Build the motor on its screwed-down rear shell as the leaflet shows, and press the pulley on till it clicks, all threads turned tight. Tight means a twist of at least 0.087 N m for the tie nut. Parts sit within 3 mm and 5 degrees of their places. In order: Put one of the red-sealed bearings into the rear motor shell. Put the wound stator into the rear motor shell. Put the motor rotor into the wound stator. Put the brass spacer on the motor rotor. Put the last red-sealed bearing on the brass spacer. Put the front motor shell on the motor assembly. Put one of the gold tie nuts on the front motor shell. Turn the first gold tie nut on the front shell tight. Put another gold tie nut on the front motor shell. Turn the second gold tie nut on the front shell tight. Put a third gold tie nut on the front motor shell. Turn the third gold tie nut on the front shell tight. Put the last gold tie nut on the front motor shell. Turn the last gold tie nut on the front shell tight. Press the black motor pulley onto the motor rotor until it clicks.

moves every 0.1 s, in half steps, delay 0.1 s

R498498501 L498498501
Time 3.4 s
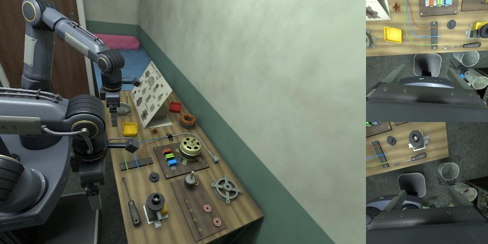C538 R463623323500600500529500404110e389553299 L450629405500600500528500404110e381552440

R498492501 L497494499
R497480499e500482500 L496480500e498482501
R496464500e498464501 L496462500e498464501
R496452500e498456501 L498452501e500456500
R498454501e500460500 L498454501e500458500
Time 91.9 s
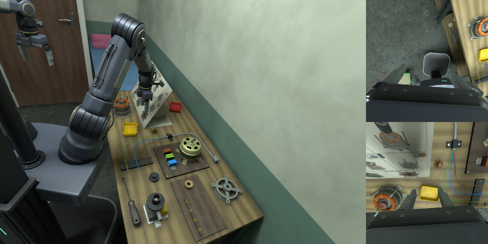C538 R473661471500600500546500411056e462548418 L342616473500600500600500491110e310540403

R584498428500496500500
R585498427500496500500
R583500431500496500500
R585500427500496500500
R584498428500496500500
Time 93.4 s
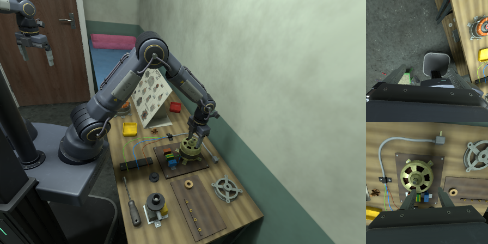C538 R543661414500600500556500417056e483552399 L342616473500600500600500491110e310540403

R582500429500496500500
R584500428499496498500
R584500428501496497500
R584506428502496499500
R580516430500496500500
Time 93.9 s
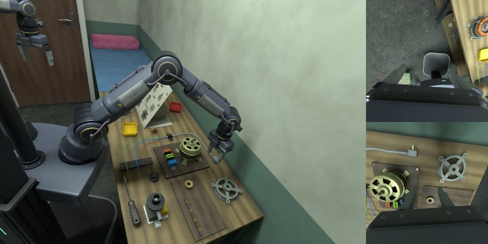C538 R567662395500600500559500419056e496564397 L343616473500600500600500491110e310540403

R576532435
R572544439501498497500
R555564451501498497500
R540578461
R522572481
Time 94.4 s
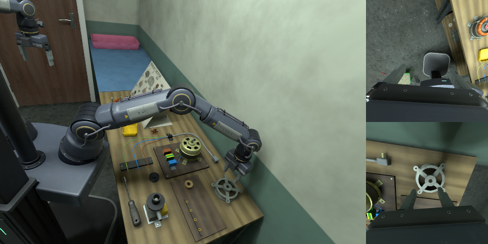C538 R585675379499600500561501421056e512586390 L343616473500600500600500491110e310540403

R508554493
R499528498
hold
hold
hold
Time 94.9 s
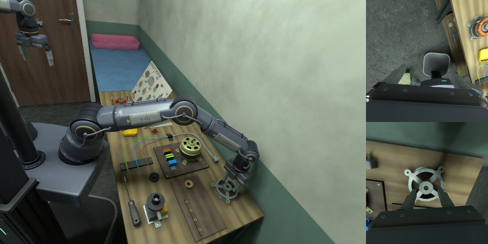C538 R587685378500600500561500421056e516596388 L342616473500600500600500491110e310540403

hold
hold
hold
R496498500
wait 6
R500512500500498500500
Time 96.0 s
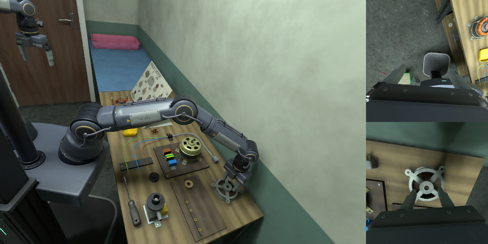C538 R587685378500600500561500421056e516595388 L343616473500600500600500491110e310540403

R499526503
R499530503
R500526500
R497516499
hold
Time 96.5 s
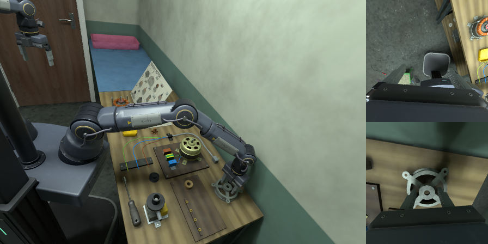C538 R587692378500600500562500421056e517599388 L343616473500600500600500491110e310540403

hold
hold
R499498498500500500460
R499498498500500500460
R498498497500500500460
R498498497500500500460
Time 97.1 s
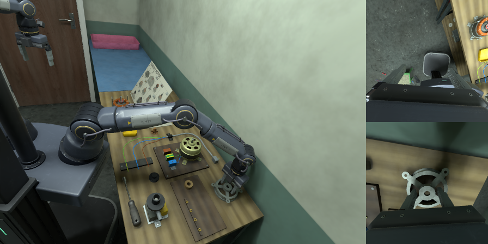C538 R587692378500600500562500421047e517600388 L343616473500600500600500491110e310540403

R497498499500500500490
R497498499500500500490
R497498499500500500490
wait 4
R499474498
R499446498
R497416499
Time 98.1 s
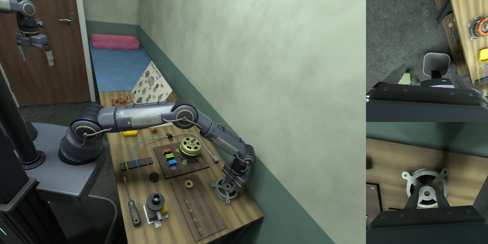C538 R587690378500600500562500421042e517599388 L343616473500600500600500491110e310540403

R490398503
R475396516
R457410529
R437428542500502500500
R422444553
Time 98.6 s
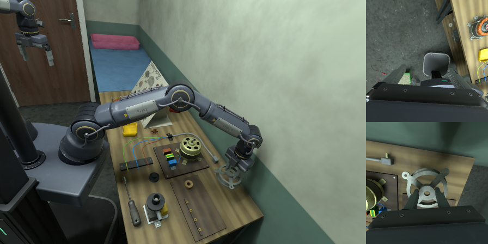C538 R582666382500600500562500421042e509580391 L343616473500600500600500491110e310540403

R414456559500502500500
R413466562500504500500
R412476563501504502500
R412484563501504502500
R411488566500504500500
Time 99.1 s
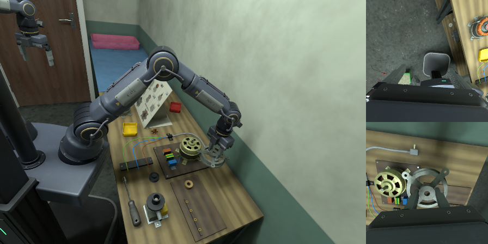C538 R560656398500600500559500419042e491558396 L343616473500600500600500491110e310540403

R413490565500504500500
R411492566501504502500
R407494568501504502500
R409494567500504500500
R413494565500504500500
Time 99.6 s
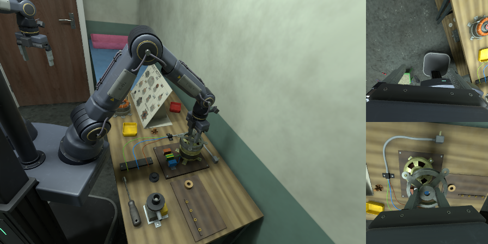C538 R535654417500600500556500417042e477548394 L343616473500600500600500491110e310540403

R412496568500504500500
R415496566500504500500
R414496568500506500500
R411496570
R414496568501504502500
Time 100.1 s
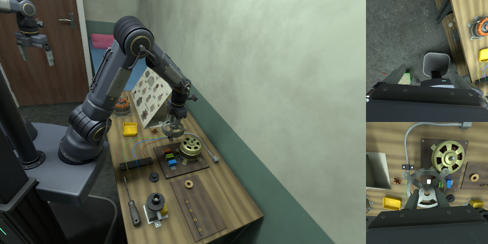C538 R511654436501600500552499415042e470544393 L342616473500600500600500491110e310540403

R413496569501504502500
R411496570500504500500
R414494568500506500500
R415494570
R415496570503504501500
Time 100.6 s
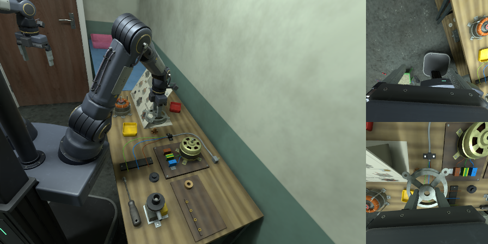C538 R487653455500600499549499413042e468544399 L342616473500600500600500491110e310540403

R414498571502504499500
R415496573502504499500
R418496571501504502500
R416496572501504502500
R416496572500504500500
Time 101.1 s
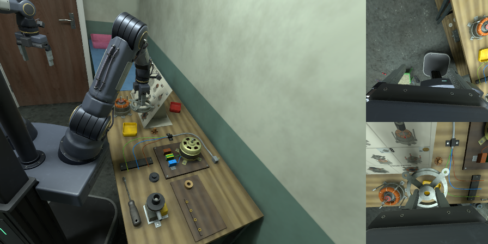C538 R464653475500600500546500411042e463546413 L342616473500600500600500491110e310540403

R415496573500504500500
R417498574503504501500
R419502573
R422510569500502500500
R428520563500502500500
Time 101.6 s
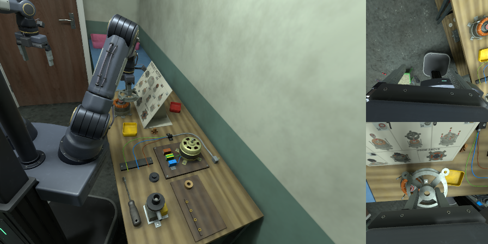C538 R441653496500600500543500409042e453552431 L342616473500600500600500491110e310540403

R447534548
R466546530
R486548512
R498544501
R503526496
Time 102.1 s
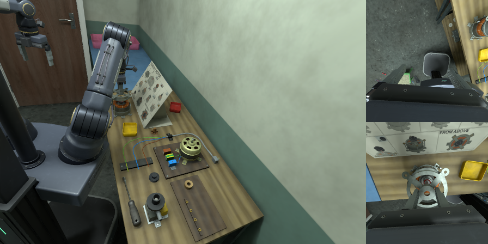C538 R428663508500600499542499409042e444562444 L342616473500600500600500491110e310540403

hold
hold
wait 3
R502498499
R503498498
hold
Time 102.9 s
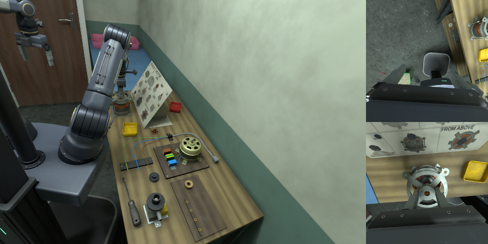C538 R429667508500600500542500409042e444563445 L342616473500600500600500491110e310540403

hold
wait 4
R501500497
R502506499
R502514499
R499520498
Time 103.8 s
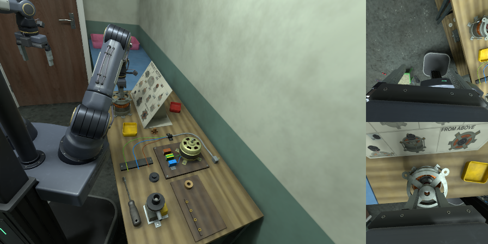C538 R429668507500600500542500409042e444564446 L342616473500600500600500491110e310540403

R499530498
R501536497
R501530497e506518515
R501520497
R499510498
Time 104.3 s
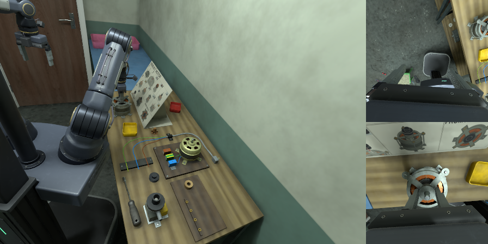C538 R429677507500600500542500409042e444568449 L342616473500600500600500491110e310540403

hold
hold
R501500497500500500510
R501498497500500500508
hold
hold
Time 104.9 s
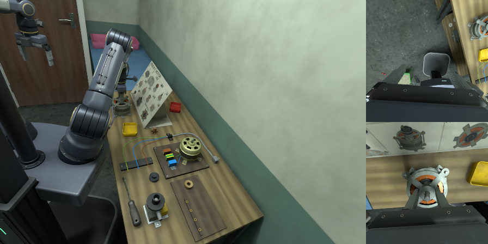C538 R429677507500600500542500409042e444568449 L342616473500600500600500491110e310540403

hold
hold
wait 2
R499474498
R501450497
R505442493
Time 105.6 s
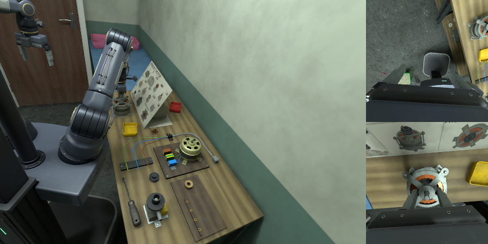C538 R429675507500600500542500409050e445567449 L342616473500600500600500491110e310540403

R513442482
R530452456
R547468432
R561482416
R564490409
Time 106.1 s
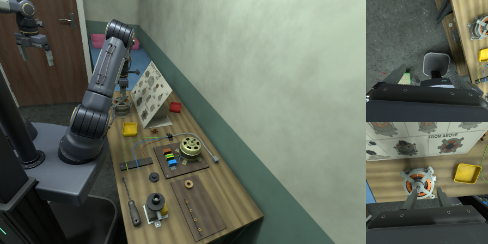C538 R435662499500600500542500409050e449557437 L342616473500600500600500491110e310540403

R565496407
R566498408
R566498406
R566498406
R564498409
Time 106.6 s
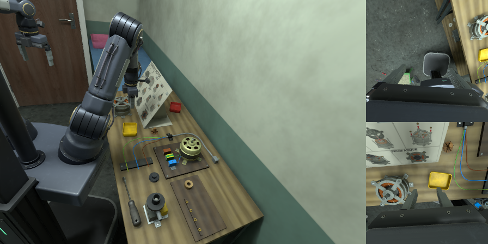C538 R453661474500600501542501409050e460547418 L342616473500600500600500491110e310540403

R566500408
R564500409
R565498407498502501500
R565498407
R565500407
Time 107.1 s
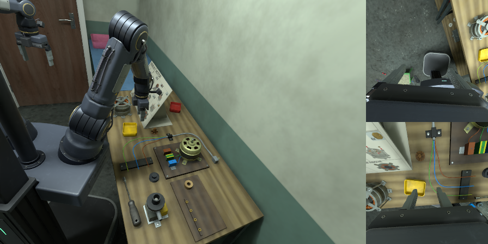C538 R471661449500600500541501409050e466543399 L342616473500600500600500491110e310540403

R563500408
R563498408
R563498408499502498500
R563498408
R565500407
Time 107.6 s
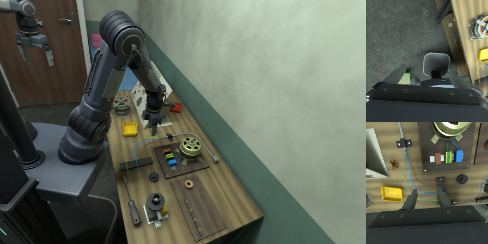C538 R489661424500600500540500409050e465541382 L342616473500600500600500491110e310540404

R564500409
R566502408
R565504407500500500500
R563506408
R564510409
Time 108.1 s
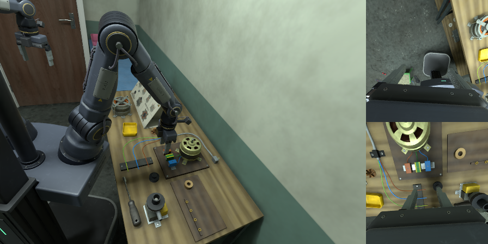C538 R507662399500600501540501408050e464541380 L342616473500600500600500491110e310540403

R563514412
R562518410
R560522411500500500500
R562530410
R559542417
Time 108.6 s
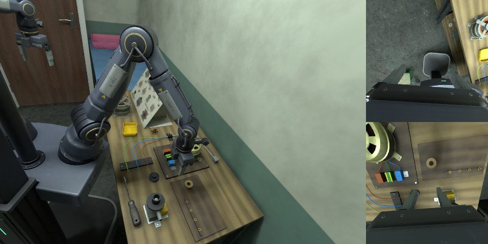C538 R524666375500600500539500408050e478547391 L342616473500600500600500491110e310540403

R553552422
R540564441
R524570461
R512564480
R502548495
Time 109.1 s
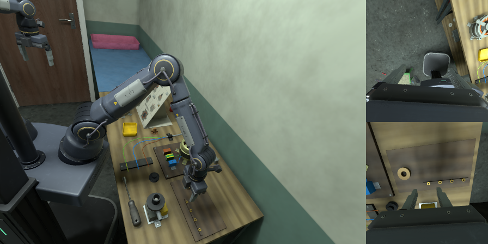C538 R537682357499600500539500408050e499565391 L343616473500600500600500491110e310540403

R498524501
hold
hold
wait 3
R496498500
hold
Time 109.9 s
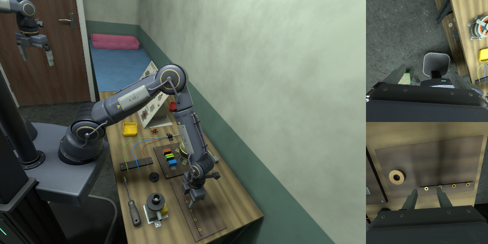C538 R538688356500600500539500408050e502569390 L343616473500600500600500491110e310540403

hold
hold
R500498500500500500470
hold
hold
hold
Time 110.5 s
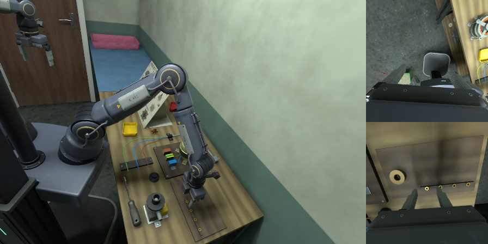C538 R538688356500600500539500408048e502569390 L343616473500600500600500491110e310540403

hold
hold
hold
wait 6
R497510499502502499500
R495522498502504499500
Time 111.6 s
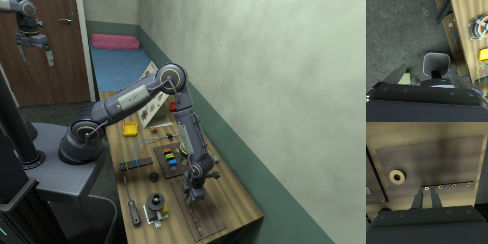C538 R538689356500600500539500408020e502569390 L343616473500600500600500491110e310540403

R496526497
R499522498
R498512501
R497504499
hold
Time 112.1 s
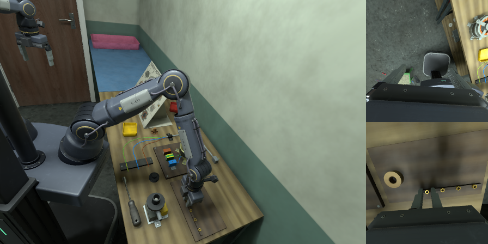C538 R537694356500600500538500407020e505573389 L343616473500600500600500491110e310540403

R499498498
hold
hold
hold
R497498499500500500480
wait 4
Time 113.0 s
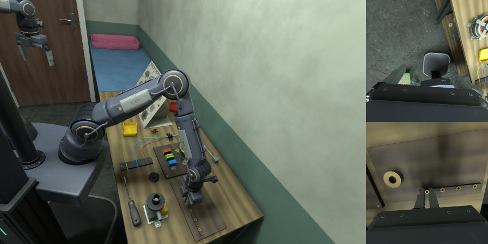C538 R537694356500600500538500407009e505573389 L343616473500600500600500491110e310540403

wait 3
R499476498
R500450500
R496426505500498500500
R488414511500494500500
R476418532500484500500
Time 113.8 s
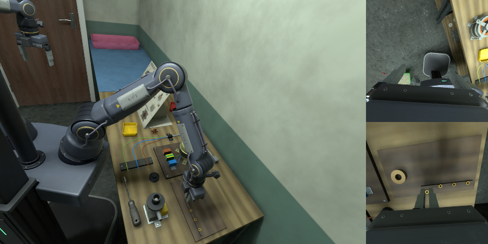C538 R537685357500600500538500408009e500566390 L343616473500600500600500491110e310540403

R463426553500472500500
R453444568498458501500
R447456578498444501500
R445466586501430502500
R443474587501422502500
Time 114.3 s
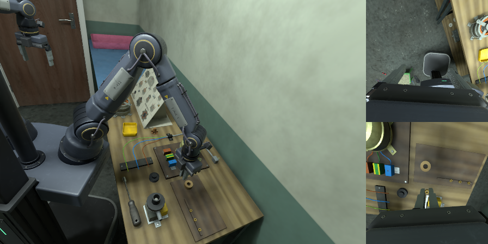C538 R527667372501600499566499425009e480549390 L342616473500600500600500491110e310540403

R443480587500420500500
R443484587500420500500
R443488587501420502500
R442490589501418502500
R442494589500418500500
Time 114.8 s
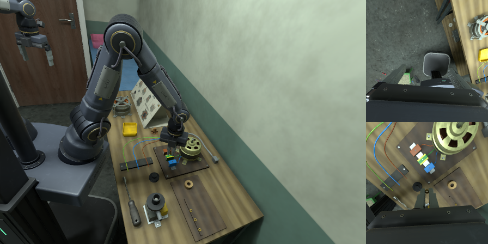C538 R512662396500600500600500491009e466541383 L342616473500600500600500491110e310540403

R441496590500420500500
R442496589501420502500
R442496589501420502500
R442498589501420502500
R441500590503420501500
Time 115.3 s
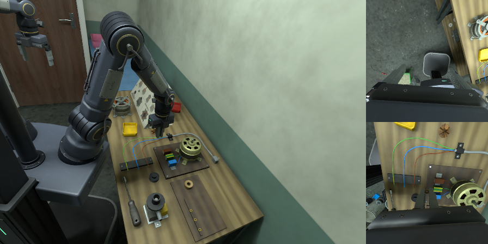C538 R496661421500600499577500563009e465541383 L342616473500600500600500491110e310540403

R442500592502418499500
R443498591500418500500
R442498589501418502500
R442500589501420502500
R442500589500422500500
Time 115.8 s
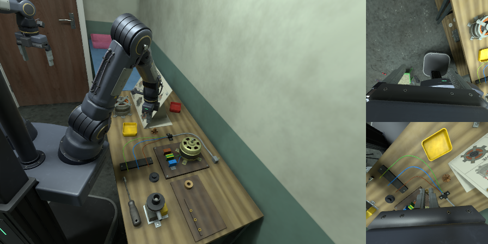C538 R480661447500600500510500600009e469544396 L342616473500600500600500491110e310540403

R442498589500420500500
R443498587501422502500
R443500587501420502500
R443504587503422501500
R442506589503424501500
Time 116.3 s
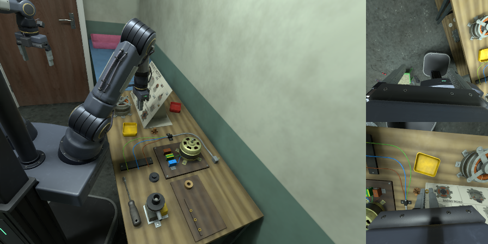C538 R464661472500600499438501578009e471550414 L342616473500600500600500491110e310540403

R442512589500432500500
R443518587500442500500
R451528576501460502500
R460536564503476501500
R472542543502488499500
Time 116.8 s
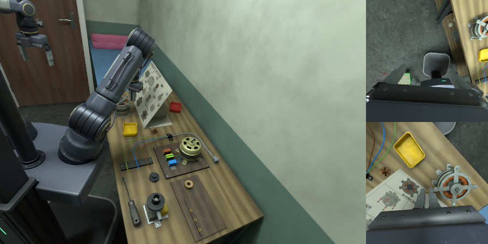C538 R449666495500600499405500531009e469562435 L342616473500600500600500491110e310540403

R488540520502496499500
R496524505
hold
hold
hold
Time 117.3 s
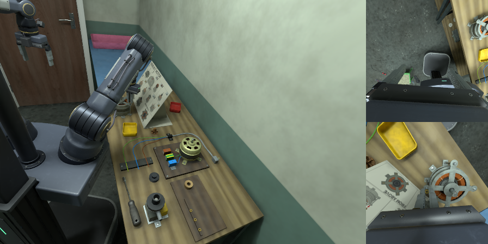C538 R445674502500600500403500526009e466568443 L342616473500600500600500491110e310540403

hold
hold
R501498497
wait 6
R501502497
R501506497
R501510497
R501510497
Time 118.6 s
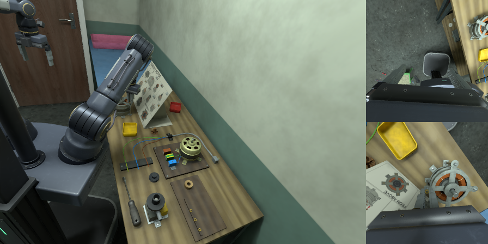C538 R445674502500600500403500526009e466569443 L342616473500600500600500491110e310540403

R501512497
R500510500
R500506500
hold
hold
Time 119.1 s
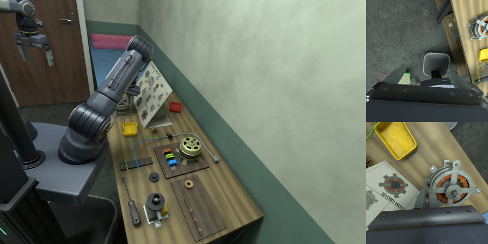C538 R445677501500600500403500526009e466570444 L342616473500600500600500491110e310540403

R502504499500546500500
R502504499500592500500e468488504
R501504497502608499500
R501504497502612499500
R501504497500612500500
